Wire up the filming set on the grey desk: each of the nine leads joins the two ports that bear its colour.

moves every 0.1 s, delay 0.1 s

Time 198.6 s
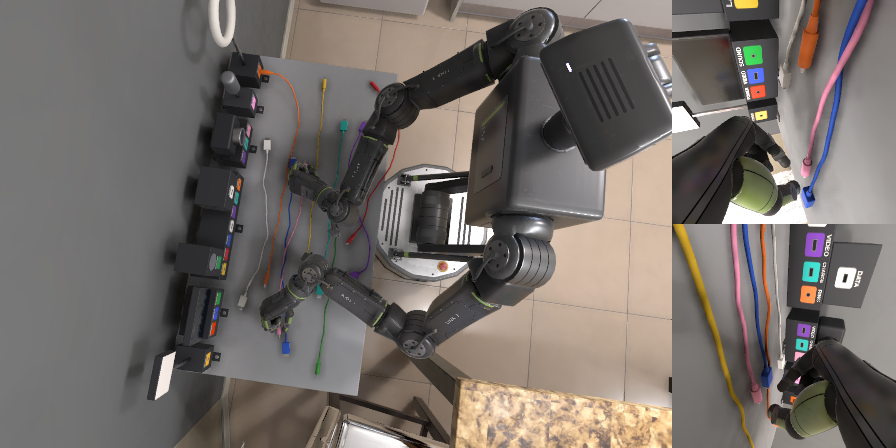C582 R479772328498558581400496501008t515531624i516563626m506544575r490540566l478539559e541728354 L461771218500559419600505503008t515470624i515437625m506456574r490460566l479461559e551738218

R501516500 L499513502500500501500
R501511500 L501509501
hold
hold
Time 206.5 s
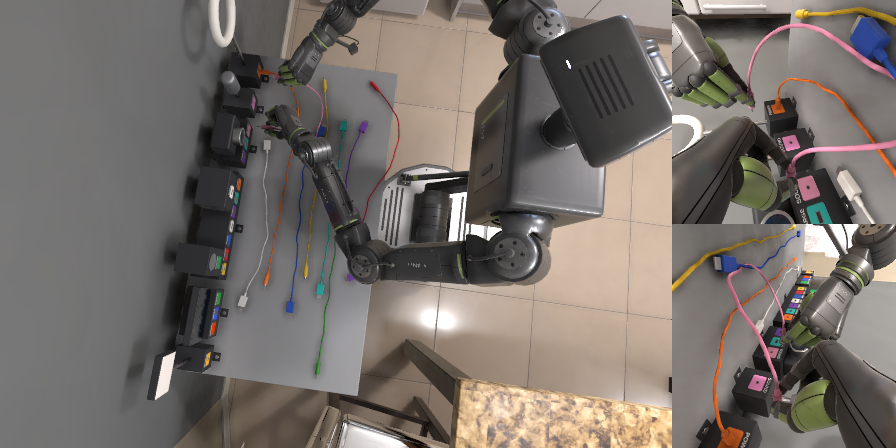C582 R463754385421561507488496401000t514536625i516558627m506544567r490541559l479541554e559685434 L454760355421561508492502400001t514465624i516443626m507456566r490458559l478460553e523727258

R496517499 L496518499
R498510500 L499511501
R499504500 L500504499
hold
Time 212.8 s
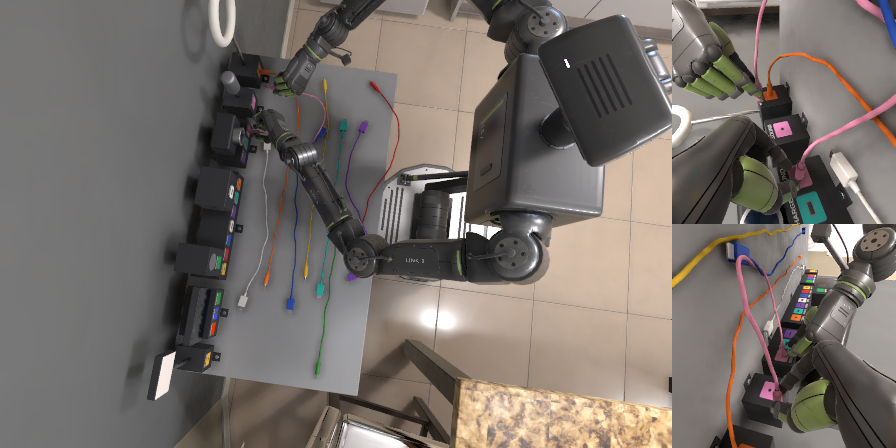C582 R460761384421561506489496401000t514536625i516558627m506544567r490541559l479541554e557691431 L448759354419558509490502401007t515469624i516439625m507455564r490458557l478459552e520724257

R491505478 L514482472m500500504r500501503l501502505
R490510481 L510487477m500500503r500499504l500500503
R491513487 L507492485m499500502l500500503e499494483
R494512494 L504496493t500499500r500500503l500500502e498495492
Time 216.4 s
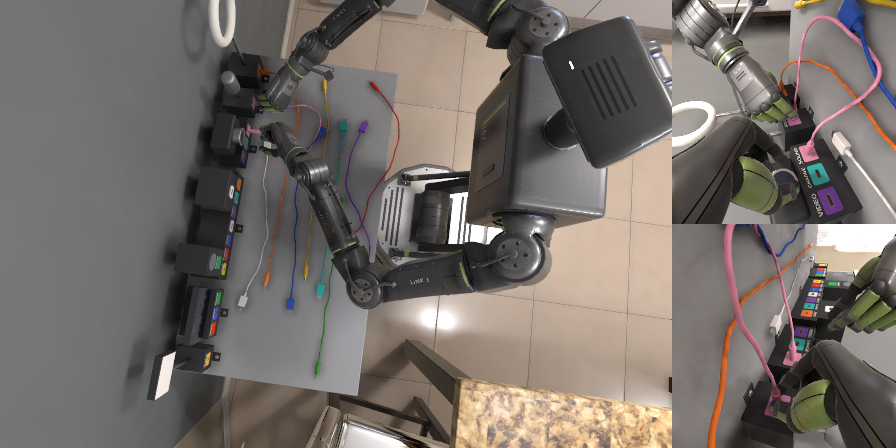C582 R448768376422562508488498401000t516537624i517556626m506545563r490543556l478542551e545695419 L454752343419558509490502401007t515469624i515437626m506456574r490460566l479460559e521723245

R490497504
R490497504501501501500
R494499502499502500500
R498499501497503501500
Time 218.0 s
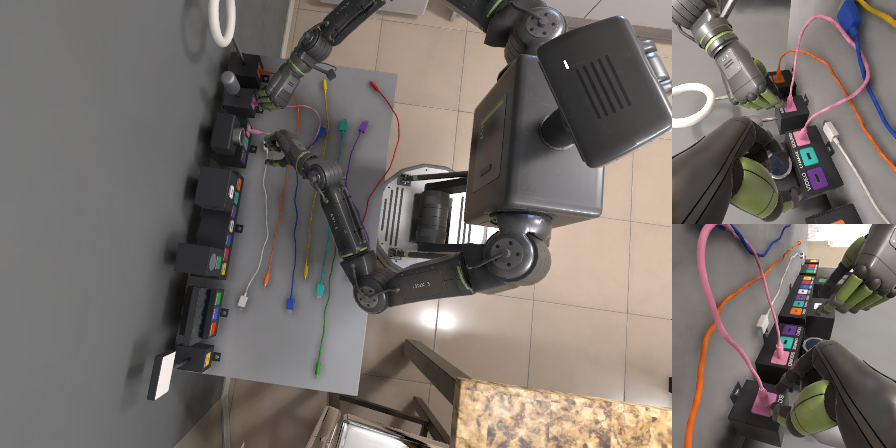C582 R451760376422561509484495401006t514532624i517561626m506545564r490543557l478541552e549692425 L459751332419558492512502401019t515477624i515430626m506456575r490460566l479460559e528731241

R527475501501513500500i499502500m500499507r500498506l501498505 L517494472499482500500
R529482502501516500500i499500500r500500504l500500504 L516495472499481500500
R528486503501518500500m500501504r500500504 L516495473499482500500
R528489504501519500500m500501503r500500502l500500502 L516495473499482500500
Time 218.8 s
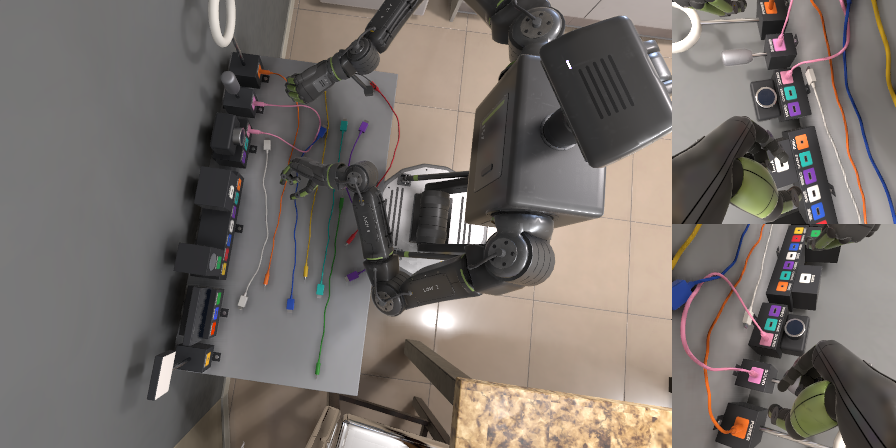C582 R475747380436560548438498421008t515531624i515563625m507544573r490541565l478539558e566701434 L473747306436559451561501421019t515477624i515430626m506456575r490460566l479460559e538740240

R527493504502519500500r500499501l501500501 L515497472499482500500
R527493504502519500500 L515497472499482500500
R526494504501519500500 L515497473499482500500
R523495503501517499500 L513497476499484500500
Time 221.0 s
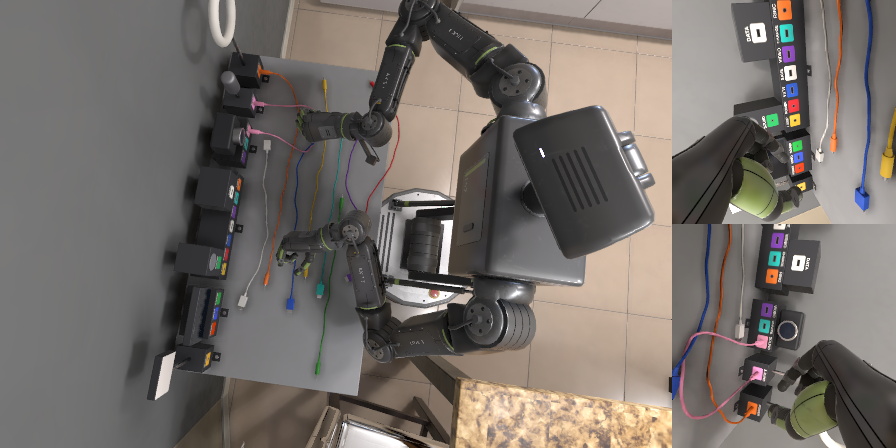C582 R482743350464558573410500456008t515531624i515563625m507544574r490540566l479539559e550707395 L470746253462559429588500452019t515477624i515430626m506456575r490460566l479460559e530744207

B503517500
hold
L502498504
hold
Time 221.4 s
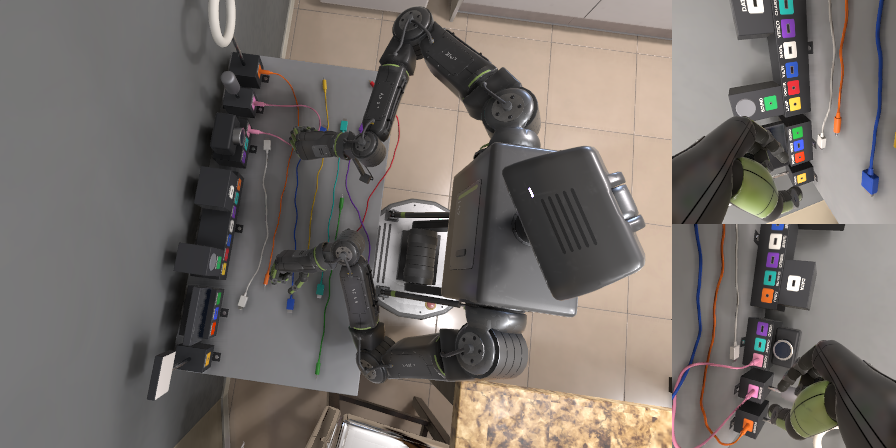C582 R480743344464559573410500456008t515531624i515563625m507544574r490540566l479539559e549707391 L469746248461559429588500452019t515477624i515430626m506456575r490460566l479460559e528744203

hold
hold
hold
hold
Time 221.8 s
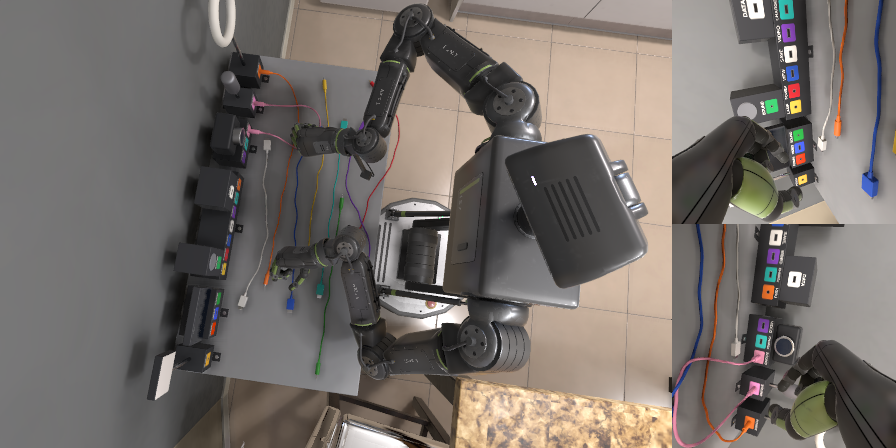C582 R480743345464559573410500456008t515531624i515563625m507544574r490540566l479539559e548707391 L469746248462559429588500452019t515477624i515430626m506456575r490460566l479460559e528744202

hold
hold
L501501498500498500500
L501504495500496500500
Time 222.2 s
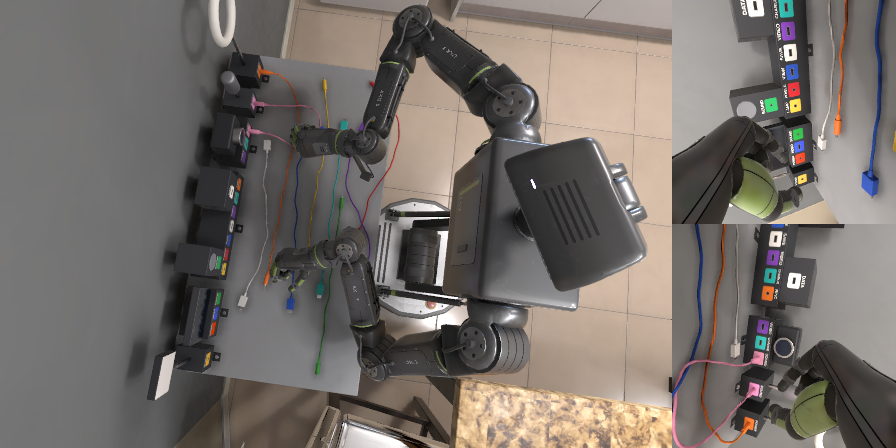C582 R480743345464559573410500456008t515531624i515563625m507544574r490540566l479539559e548707391 L469746248462559429588500453019t515477624i515430626m506456575r490460566l479460559e528744203

L500509491500492501500
L500515487500488501500e511508506
L501523483500485501500e520515512
L501529482500483501500e526518516
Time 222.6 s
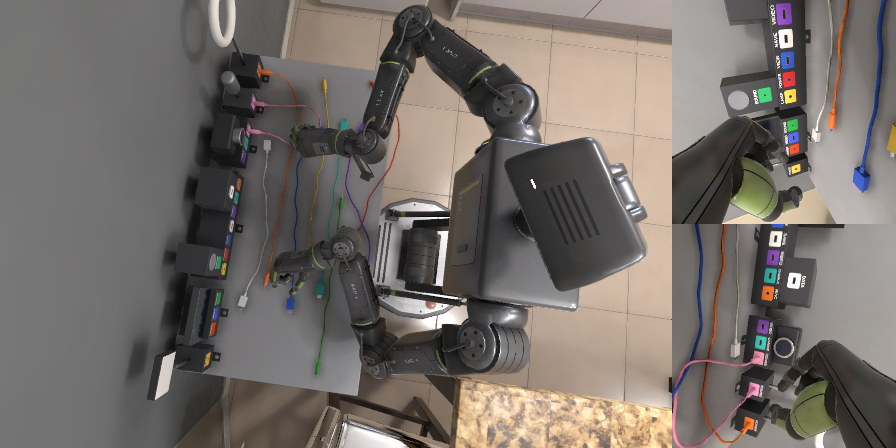C582 R480743345464559573410500456008t515531624i515563625m507544574r490540566l479539559e548707391 L469752244472559424594501466019t515477624i515430626m506456575r490460566l479460559e533747205

L502531483500484500500e524515516
L501529485500487500500e516509511
L501522489500491501500e508504505
L501514493500495501500
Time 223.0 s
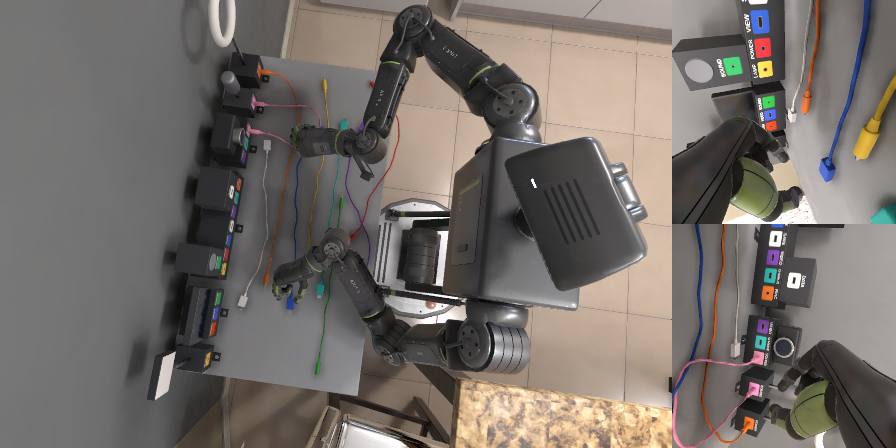C582 R480743345464559573410500456008t515531624i515563625m507544574r490540566l479539559e548707391 L469765237489559420599501487019t515477624i515430626m506456575r490460566l479460559e541752210

hold
L501501499500499500500
hold
hold
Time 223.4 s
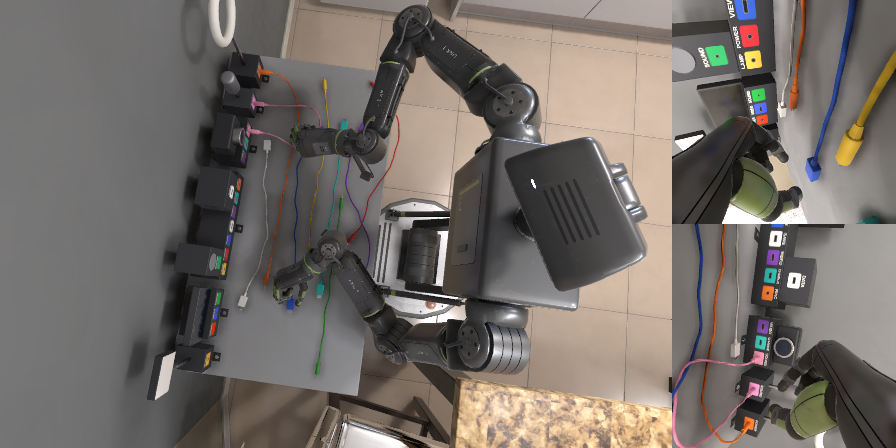C582 R480743345464559573410500456008t515531624i515563625m507544574r490540566l479539559e548707391 L469767236492559420600501491019t515477624i515430626m506456575r490460566l479460559e541752211

hold
hold
L500503498501500501500
L500507497502500501500
L501513496
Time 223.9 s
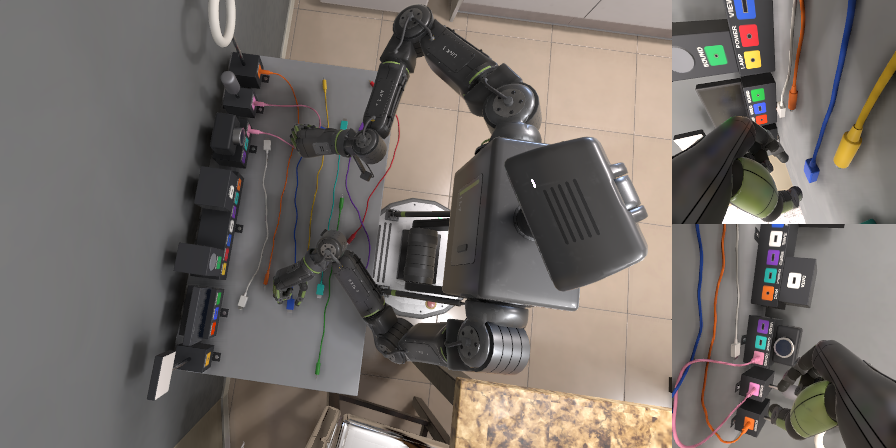C582 R480743345464559573410500456008t515531624i515563625m507544574r490540566l479539559e548707391 L469769236491560420600502491019t515477624i515430626m506456575r490460566l479460559e542752210

L502516497501499500500
L502514498
L501509500
L500504500
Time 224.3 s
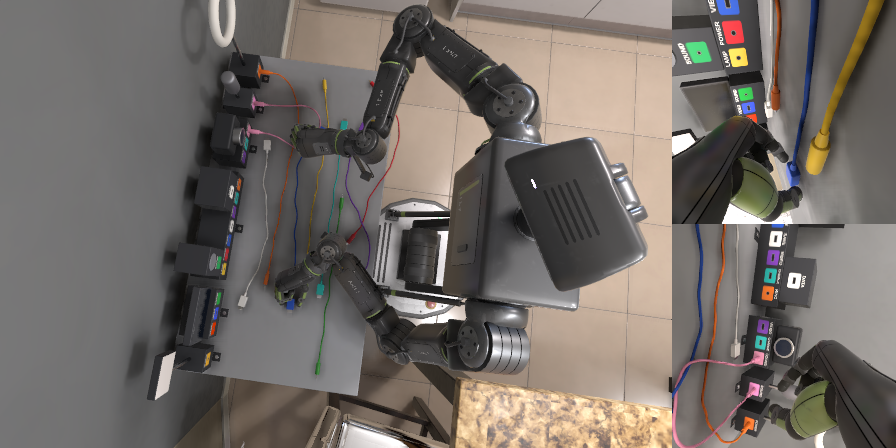C582 R480743345464559573410500456008t515531624i515563625m507544574r490540566l479539559e548707391 L469775235492560421600502492019t515477624i515430626m506456575r490460566l479460559e544753210

L501501499
Li500499500
hold
Lt500495500i500505500
hold
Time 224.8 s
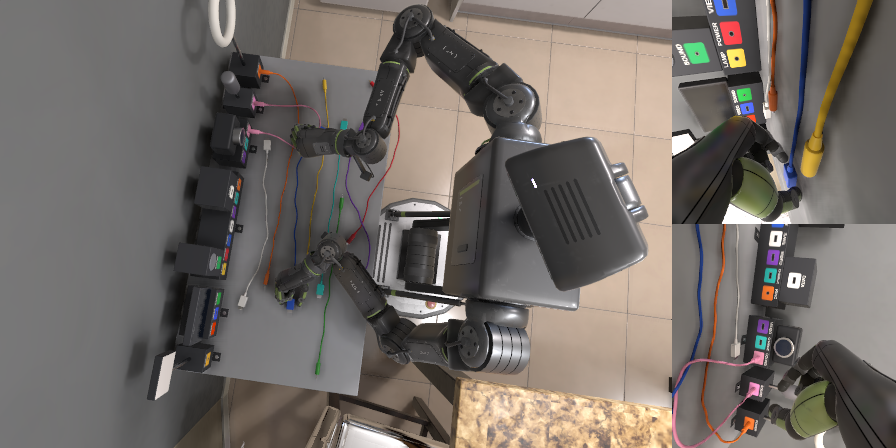C582 R480743345464559573410500456008t515531624i515563625m507544574r490540566l479539559e548707391 L469775235492560421600503492018t514476624i515430626m506456575r490460566l479460559e544753210

Lt501495500i501506500
Lt501496500i501507500
Lt501496500i501507500
Lt501496500i501508499
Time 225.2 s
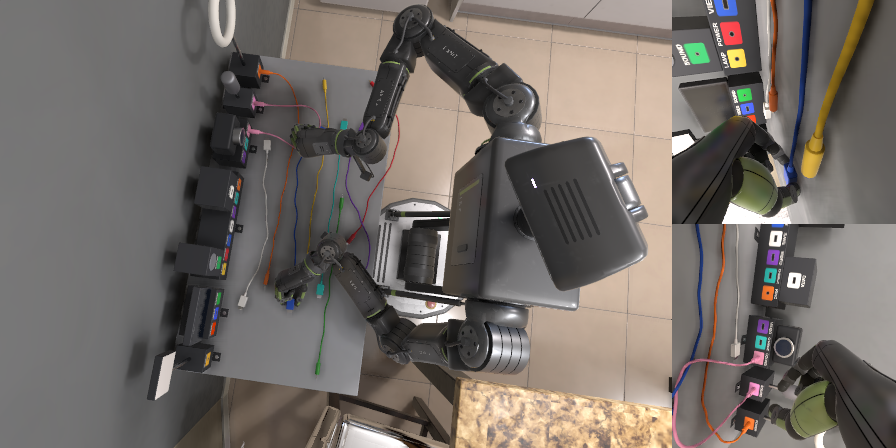C582 R480743345464559573410500456008t515531624i515563625m507544574r490540566l479539559e548707391 L469775235492560421600503491010t515470624i515435626m506456574r490460566l479460559e544753210

Lt500496500i501509499
Lt501500500i500504499
Lt501495499i501508498m500500499
Lt501490497i502512496m500500497r500500497l500500498
Lt502486496i503515495
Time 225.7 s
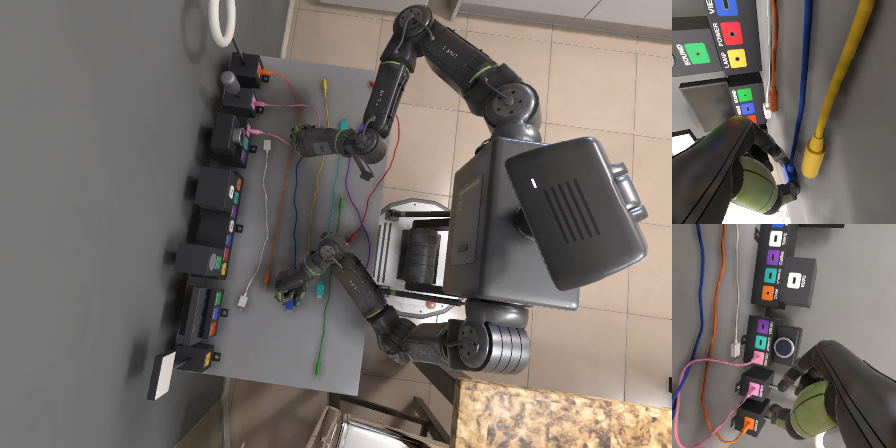C582 R480743345464559573410500456008t515531624i515563625m507544574r490540566l479539559e548707391 L469775235492560421600503491007t515469625i515438626m506456574r490460566l479460559e544753210

L501497499m500500497r500500497l501500497
L501492500t501487496i502515495m500500497r500500497
L501485501t501489497i502513496m500500497r500500497l501499498
L501480502t501493498i501509498m500500497r500500497l500500498
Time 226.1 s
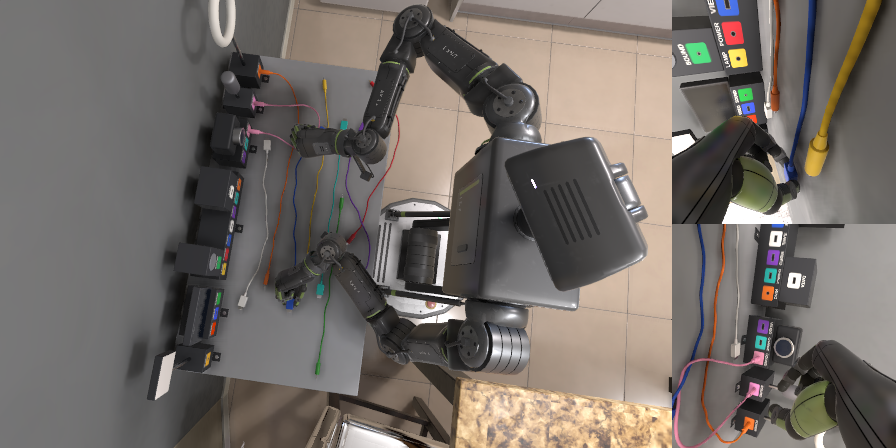C582 R480743345464559573410500456008t515531624i515563625m507544574r490540566l479539559e548707391 L469773235492560421600502492006t515468624i515439626m507456570r490460561l479460556e543753210

L500482502t500494498i501507498m500500497l500500498
L500487502m500500497r500499498l500500498
hold
Lr499498499l500499499
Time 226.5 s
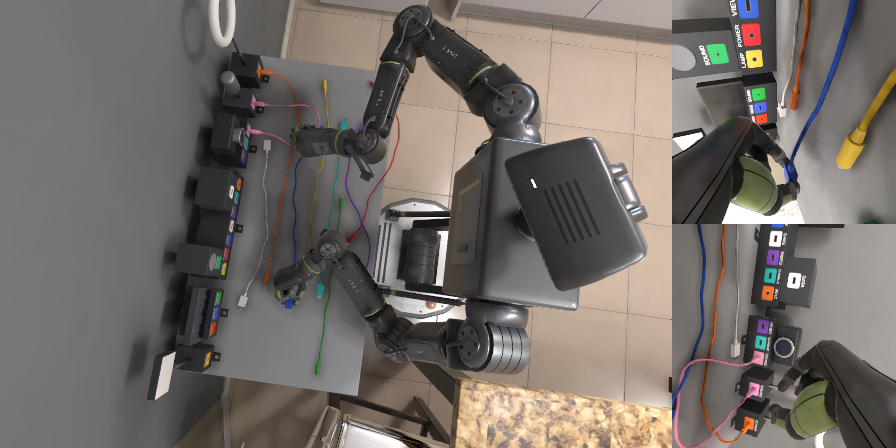C582 R480743345464559573410500456008t515531624i515563625m507544574r490540566l479539559e548707391 L469767236492561421600502492007t515470624i515439626m507456566r491460559l479460554e541752211

L501499499
hold
Lt501492498
L500499495500502501500t501491498i501508498
L497498489500504501500m500500499
L494497480500508500500
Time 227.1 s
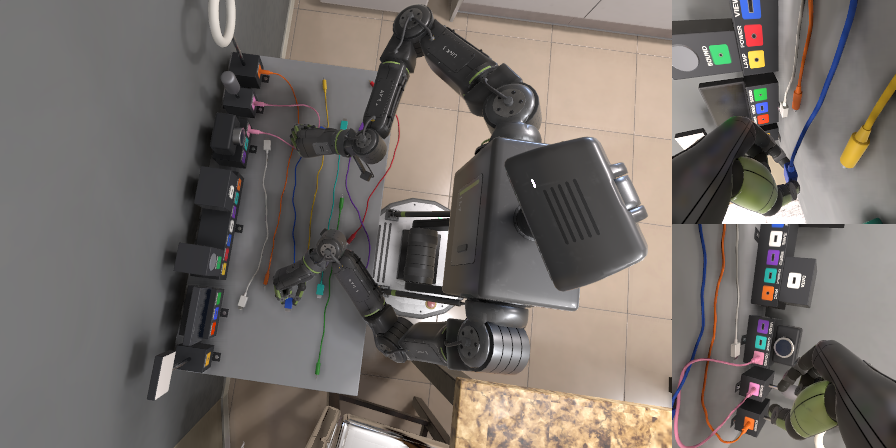C582 R480743345464559573410500456008t515531624i515563625m507544574r490540566l479539559e548707391 L469766235490560421599503490007t515469624i515439626m507456566r490458558l478459553e542752209

L491497471500511499500r500499499l500500499e504493462
L487496461500515499500e506488449
L485495454500517499500e510482442
L485495452500518500500i501510497e513476439
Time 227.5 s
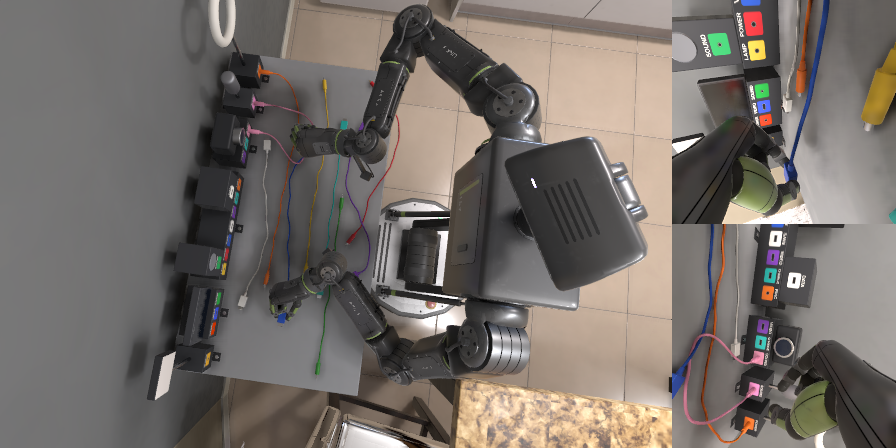C582 R480743345464559573410500456008t515531624i515563625m507544574r490540566l479539559e548707391 L463765222476560423596501471007t515469624i515438626m507456565r490457557l478459552e545747188

L485494454500518500500t501490497i502512496m500499499r500500499
L486492457500517500500t501488497i502513496m500499498l500499499
L487489462500515500500t501486496i502514495
L489487470500513500500t501491498i501509498
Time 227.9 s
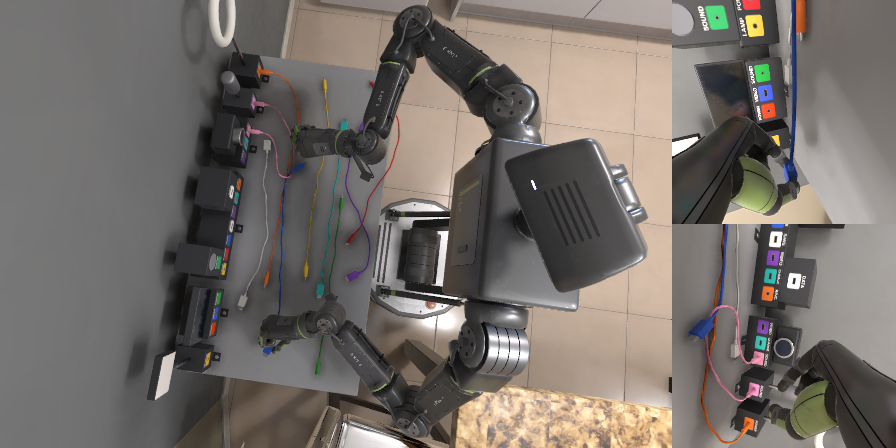C582 R480743345464559573410500456008t515531624i515563625m507544574r490540566l479539559e548707391 L456763203458559431585501448007t515469624i515439626m507455564r490457557l478458551e550733166

L491486479500512500500t501492498
L493486492500511500500
L494485502500511500500t500491498i502512497
L495487508501513500500t500493498i502510497m500500501
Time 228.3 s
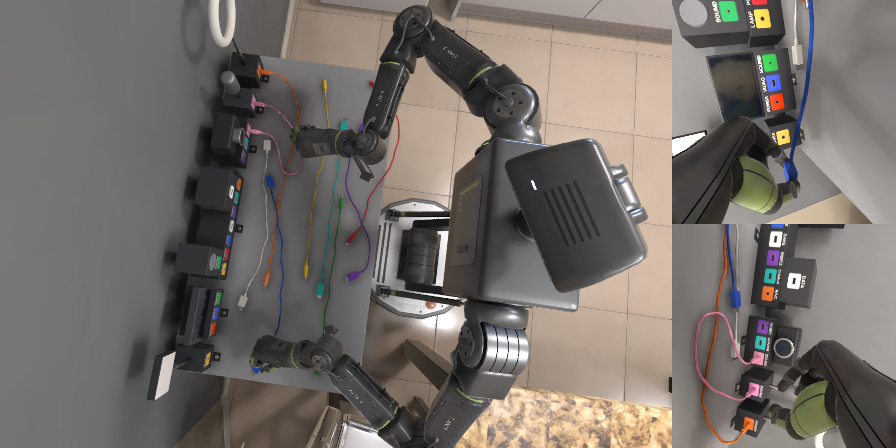C582 R480743345464559573410500456008t515531624i515563625m507544574r490540566l479539559e548707391 L451758197446559440575500433007t516468624i515438626m507455563r490457556l478458551e550723157

L496489509501515500500l501500501
L495490510501516500500t500492498i501509497
L495490510501517501500r500500501
L495491510501518501500
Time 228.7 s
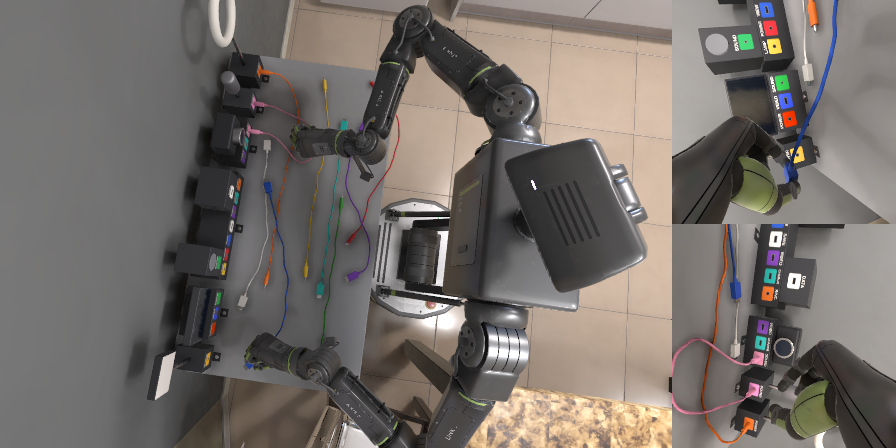C582 R480743345464559573410500456008t515531624i515563625m507544574r490540566l479539559e548707391 L448754201434559454558500418008t515469624i516439626m507455564r490457557l478458552e549714152

L495491510500518500500
L494492511501519500500t501490497
L493493511501518500500t501489497i502511497r500500499
L494494510501514500500t501490497i502509497l500500499
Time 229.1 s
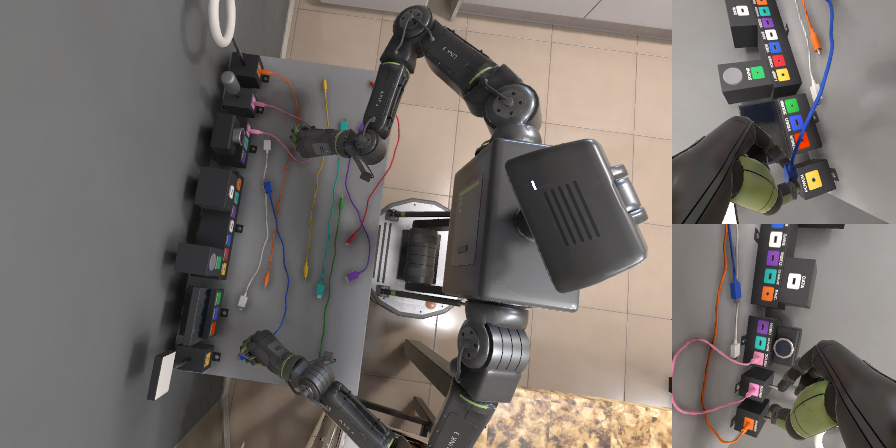C582 R480743345464559573410500456008t515531624i515563625m507544574r490540566l479539559e548707391 L445751207424559474533501406007t515469624i515439626m507455564r490457557l478458552e546704149

L495496509501511500500t500492498
L496498509501510500500
L496498508501509500500i501509498l501500500
L496500509500507500500t501492498
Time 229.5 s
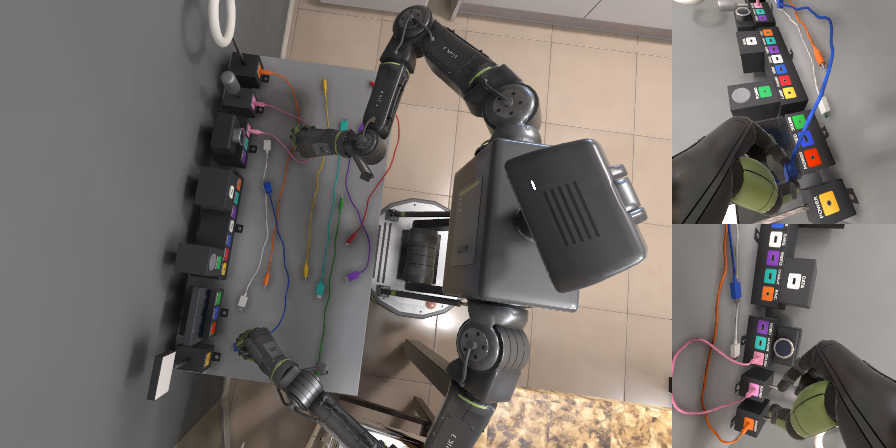C582 R480743345464559573410500456008t515531624i515563625m507544574r490540566l479539559e548707391 L443750211421560488516502401007t515469624i516439626m507455564r490458556l478458551e541699149

L495501509500506500500
L496502510500506500500
L495501509500506500500
L496502509500506500500e489498505
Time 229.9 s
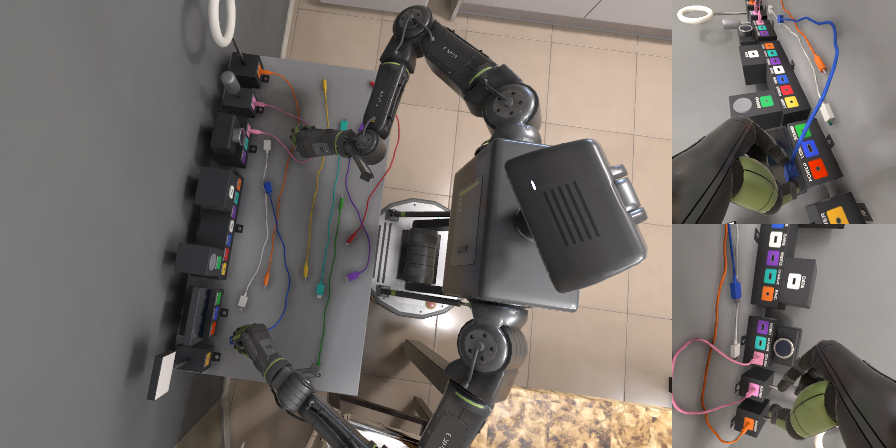C582 R480743345464559573410500456008t515531624i515563625m507544574r490540566l479539559e548707391 L440751215420560496506501400007t515469624i516439626m507455564r490458556l479458551e537698150

L495503509501506500500e489501506
L493506512501507500500e490509508
L491509515500507500500
L491511516500507500500
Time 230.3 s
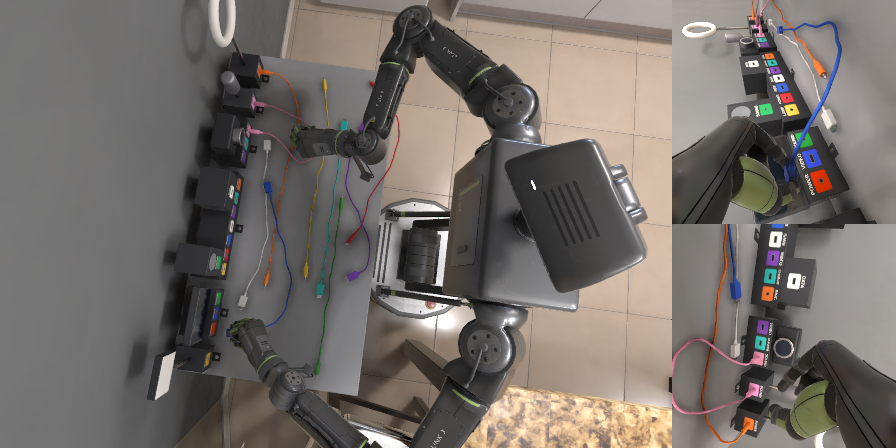C582 R480743345464559573410500456008t515531624i515563625m507544574r490540566l479539559e548707391 L437753220420560505496503400007t515469624i516439626m507455564r490458556l479458551e532701154

L491513516500507500500
L491519512500506500500
L492523508
L495520503500501500500
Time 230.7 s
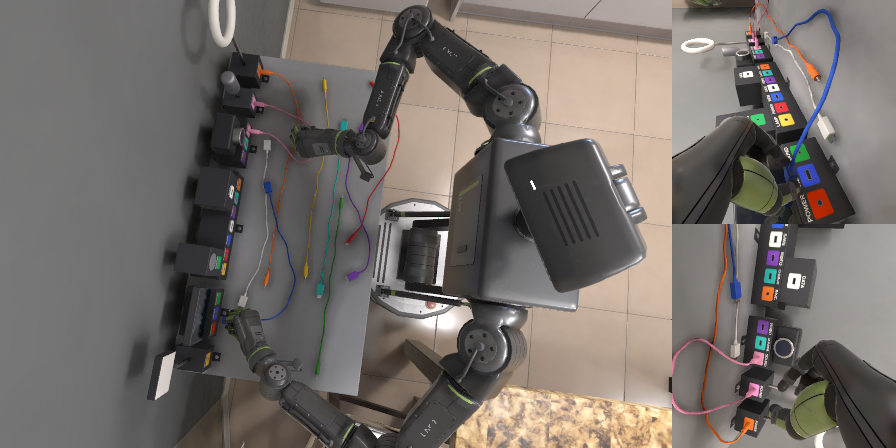C582 R480743345464559573410500456008t515531624i515563625m507544574r490540566l479539559e548707391 L433761226421560512487503401007t515469624i516439626m507455564r490458556l479458551e528711161

L497514501
L499506500
hold
hold
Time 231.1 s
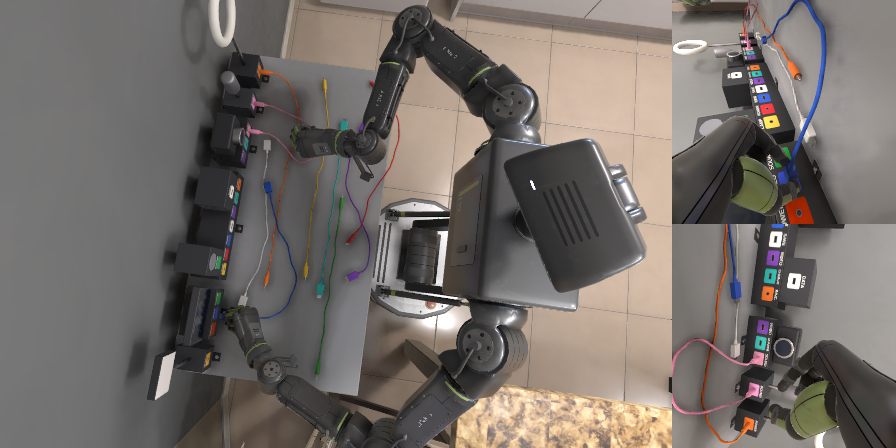C582 R480743345464559573410500456008t515531624i515563625m507544574r490540566l479539559e548707391 L431766227421560513487503401007t515469624i516439626m507455564r490458556l479458551e528714163

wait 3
L500498501
L500498502
hold
L501498501
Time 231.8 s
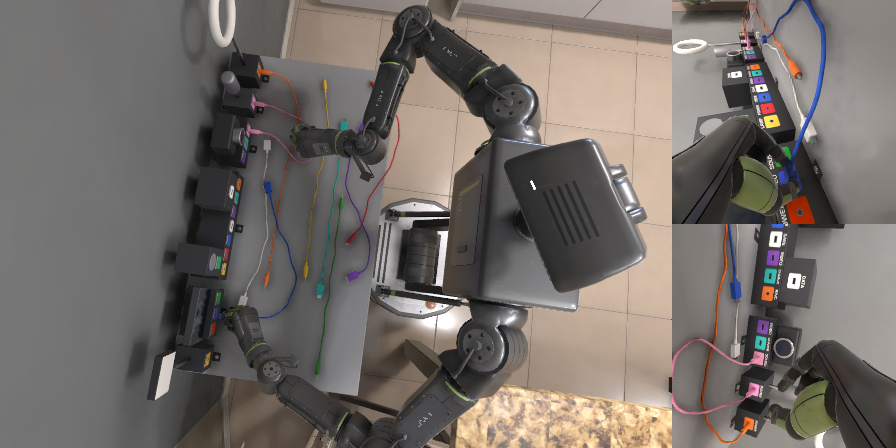C582 R480743345464559573410500456008t515531624i515563625m507544574r490540566l479539559e548707391 L431766227421560512487503401007t515469624i516439626m507455564r490458556l479458551e528714163

hold
R500499500t500494500i500506500 Lt502490498i501510497
R498500497500501500500t500492500i500508500 L500499501500501500500t502489497
R494501492500502500500 L499500502501502500500i501511496m500500499
R488503485500503500500 L499500502501503499500
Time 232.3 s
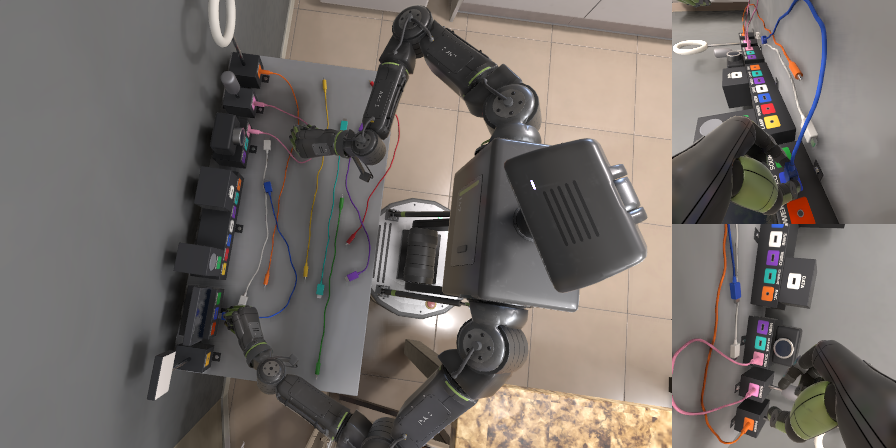C582 R479744344465559573410500456017t515525624i515569625m507544574r490540566l479539559e546709389 L431766228421560513486503401007t516469624i516439626m507455564r490458556l479458551e527715164

R481506478500504500500 L499500502501503499500
R475509471500506500500 L497499501
R471512465500507501500 L496500501
R470517463500507501500e469513451 L496499501
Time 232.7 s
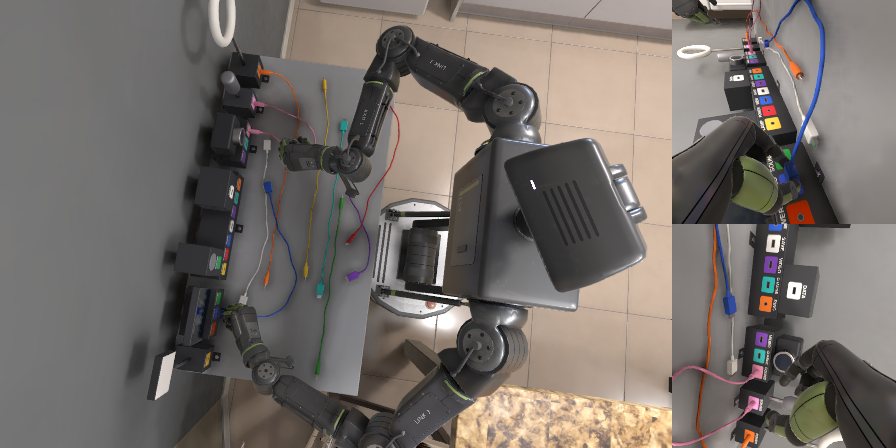C582 R470747333471559575407500463020t515523624i515571625m507544574r490540566l479539559e533715373 L429766228422560516483504402007t516469624i515439626m507455563r490458556l479458551e526716166

R471521465500507500500e474511451 L497498501499501501500
R472523467500507500500e479511451 L498497500t500488497i502512497r500499499
R475527471500506500500e485511453 Lt500486496i502514496
R482529480500504501500 Lt500484495i503516495
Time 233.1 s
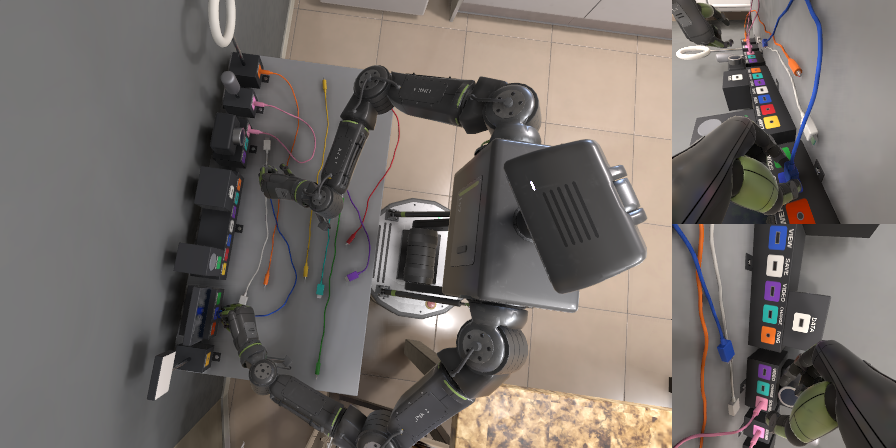C582 R457757318480558579403501474020t515523624i515571625m507544574r490540566l479539559e524720352 L428766228422560517481504402007t517468624i515438626m507455563r490457556l479458551e526716166

R490528490 Lt500483494i503519493
R497523496 L499498501499499500500t500481493i503521492
R500514500499500500500 Lt501479492i504523491
R501506501
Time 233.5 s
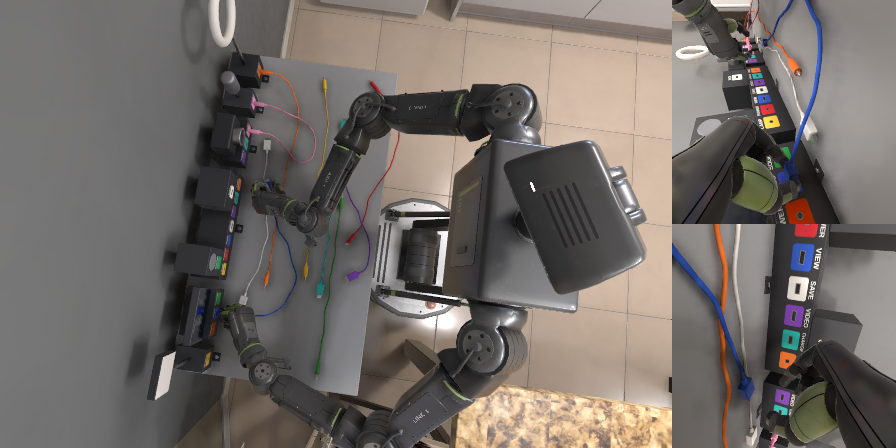C582 R453768314481558579403500477020t515523624i515571625m507544574r490540566l479539559e524723346 L428767228422561516482503402006t517468624i515439626m507455563r490457556l479458551e525716166

hold
hold
hold
hold
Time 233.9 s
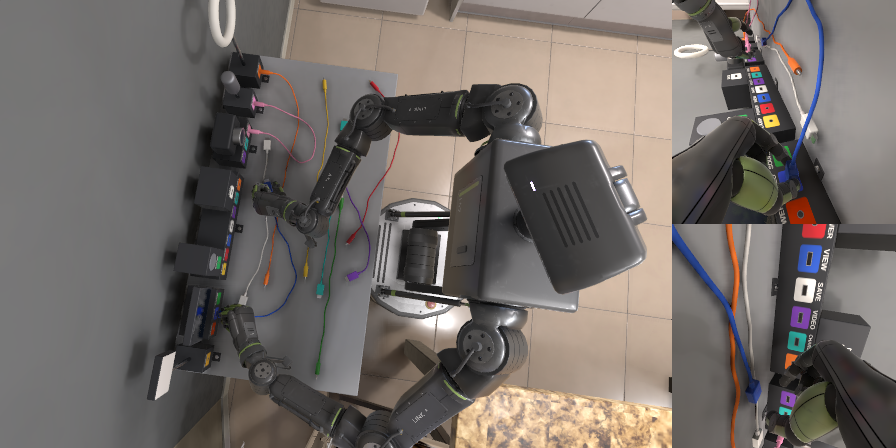C582 R453769314482558579403500477020t515523624i515571625m507544574r490540566l479539559e524723346 L428766228422560516482503402006t516467624i519439626m507455563r490457556l479458551e525716166

hold
R501499502
R501500503
hold
hold
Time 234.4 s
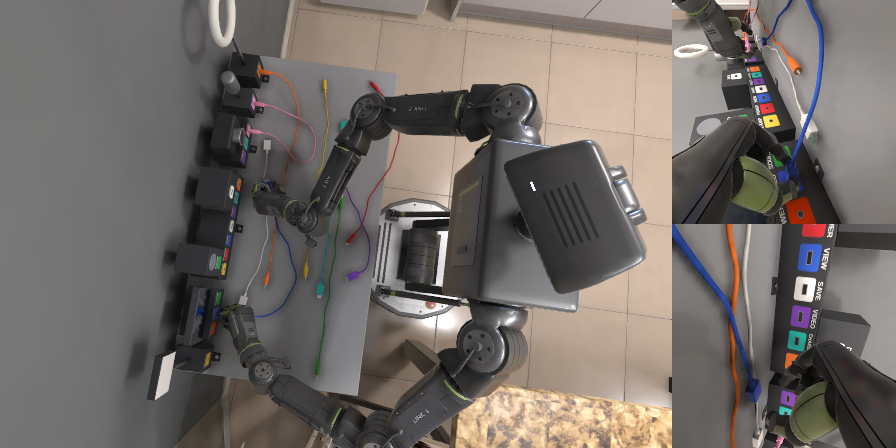C582 R453769314482558579403500477020t515523624i515571625m507544574r490540566l479539559e524724346 L428766228422560516482503402006t516467624i519439626m507455563r490457556l479458551e525716166

hold
R501500498t500510500i500489500 L496497501498500500500t504470487i503533484
R503501495t501510498i501490498m500500499r500500499 L491496500496500500500t505462481i505540477
R504503492t500503500i500496500m499500500r500500501 L488495499495501501500t505462480i506540476
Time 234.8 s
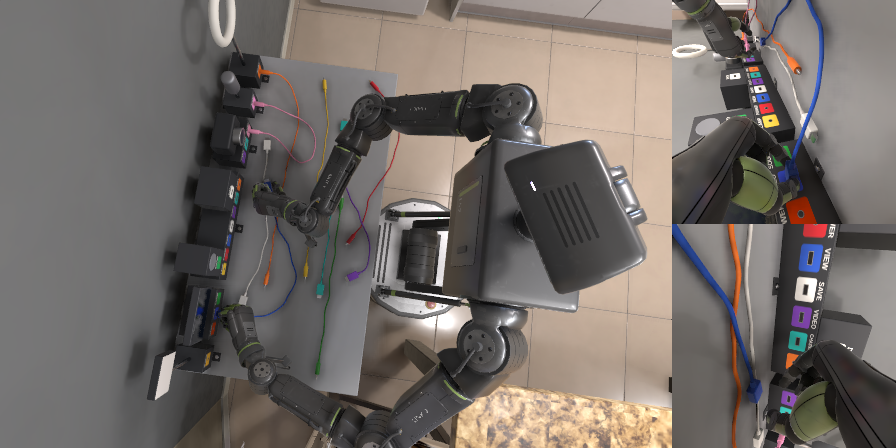C582 R454769313482558579403500477009t515530624i516563625m507544574r490540566l479539559e524724345 L427766228423561515482500402005t517467624i516439626m507455563r490457556l479458551e524715167

R504504490t500502500i500497500 L486495498495501502500t504462480e488494507
R504505488t499500501r500500501 L484495497495501503500
R503506489500499500500t500502501 L483495497496501503500
R503505491t500504499i500495498r500500499 L484496498499499502500t500466483i509544476
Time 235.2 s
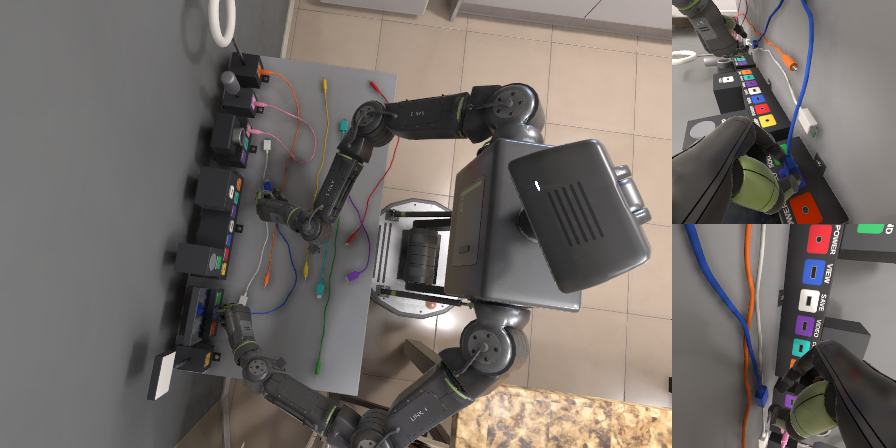C582 R456771308481558579403500476006t515531624i516560625m506544574r490540566l479539559e525725341 L426766228423562514477493403001t522460621i515434626m507455563r490457556l479458551e521713168

R502504494t502518494i503482493m501500497r500500497l500500498 L487497499502497502500
R500504497t501506499i501496499m500500499r500500499l500499500 L494498501506494500500
R499505500t501510497i501493498m500500498r500501498l500500498 L500500502508493499500
R499505501t500501500i500501501m500500497r500500497l501500497 L500500502506495500500
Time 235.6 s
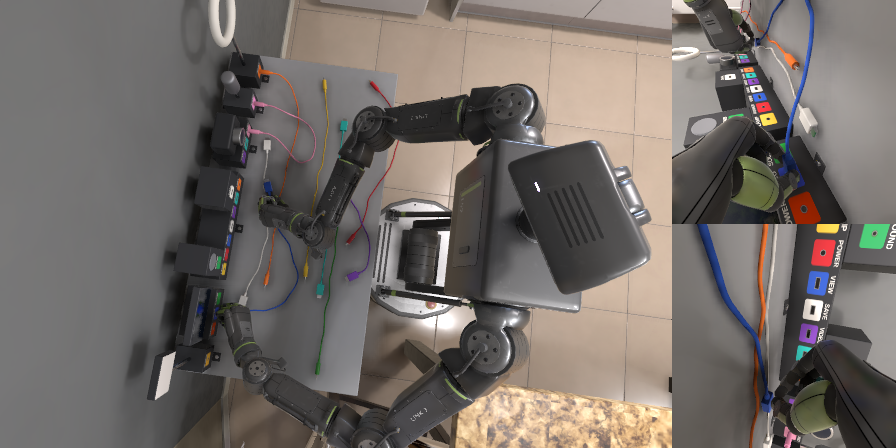C582 R456773306481558579403500476000t516540622i517552623m506544573r490540564l479539558e525726339 L426766228423562514482500402001t520460622i515433626m507455563r490457556l479458551e523714167

R500505501t499493502i498508503m500500502r500500502l500500501 L498499503503497500500
R501504501t499493502m500500502r500500502l500500502
R501504501r500500502l500500502
R500505501i500502500m500500501r500500501l500500501
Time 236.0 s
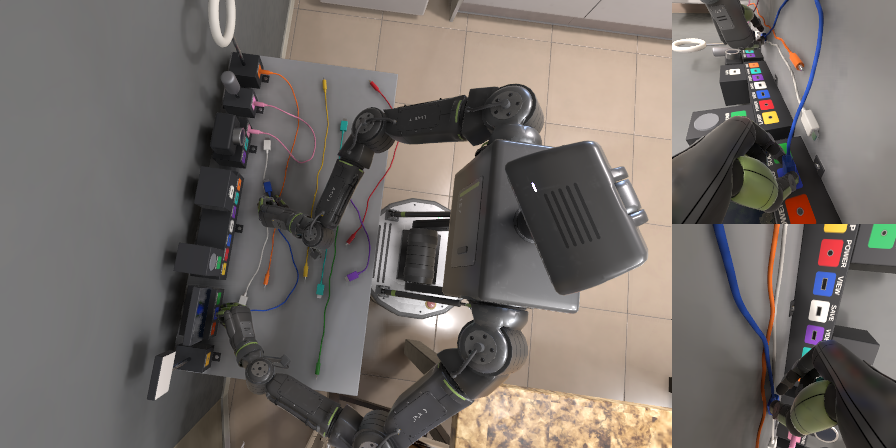C582 R456775306481558579403500476003t515534624i516559626m506544574r491540565l479539559e525727339 L427766228423563514484503401002t518461622i515433626m507455563r490457556l479458551e523714167

R500505501
Lt504469482i510546476
R501500501
L498498502
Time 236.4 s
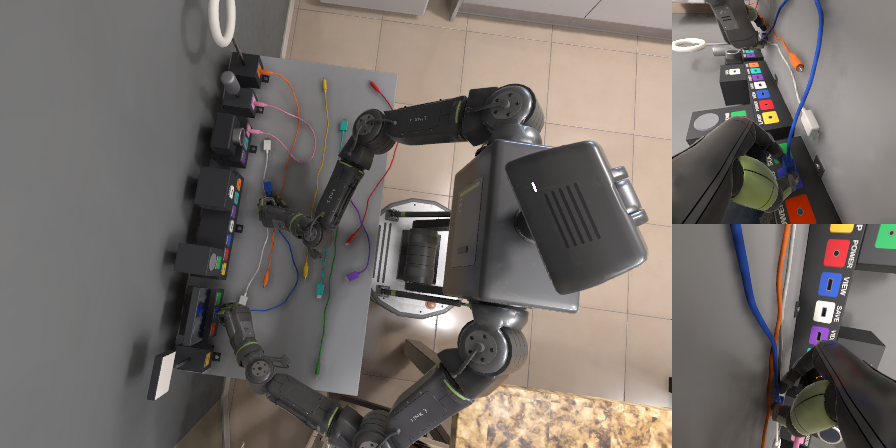C582 R456777306481558579403500476003t515534624i516560625m506544574r491540566l479539559e526728338 L426766228423563514484503401002t519461622i515433626m507455563r490457556l479458551e523714167

hold
hold
hold
R499500501t500494500i499507500 L497498500501504501500
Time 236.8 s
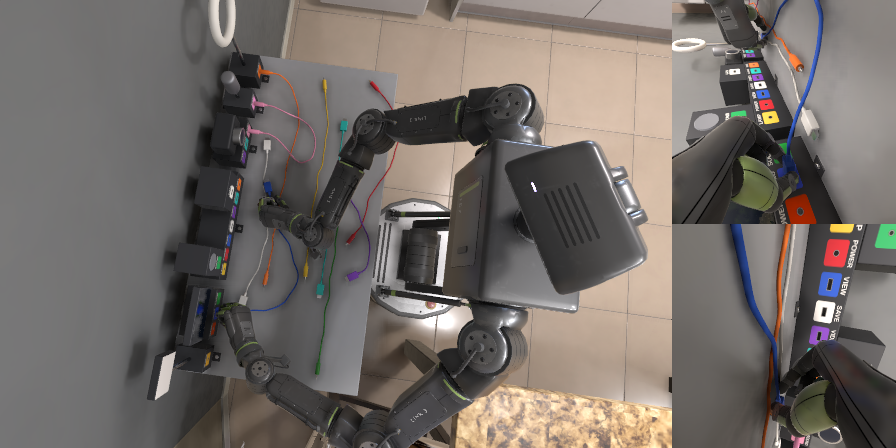C582 R456777306481558579403500476003t515534624i516560625m506544574r491540566l479539559e526728338 L426766228423562514484503401001t519460622i515433626m507455563r490457556l479458551e523714167

R498499501t500491500i499511500 L496498498501509501500
R497499501i499511500 L496498496501511501500
R497499501 L496498496500511501500
Ri500501500 L494496497
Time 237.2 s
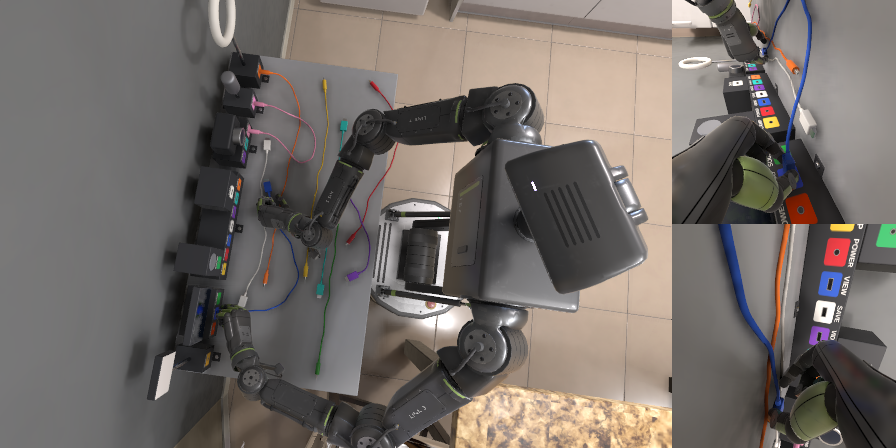C582 R454777307481558579403500476017t515525624i515570625m506544574r491540566l479539559e525727338 L426766227426562526469503405000t520458621i514432626m507455563r490457556l479458551e521717170

R500499501i500499500 L492495497501501501500
R500499505 L491495498501499502500t501473485i510549475
R499499511e498496507 L489494498
R497499513 L487493498t501475487i511551474
